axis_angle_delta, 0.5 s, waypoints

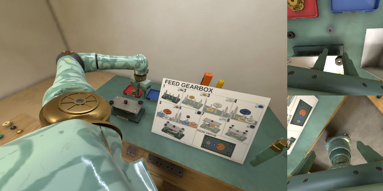R 411 -26 249, 0 0 -100, 0 -100 0, 110. L 352 529 116, 0 0 -100, 41 -91 0, 38. Base. Head 62 39. Camera 131 76 523, 37 69 -63, 88 -47 0

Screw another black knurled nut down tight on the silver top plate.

right position: 0.0 0.0 0.0
left position: 2.1 3.2 -3.4; rotation: 0.01 0.00 1.00 62.5
base: 0.0 0.0 0.0
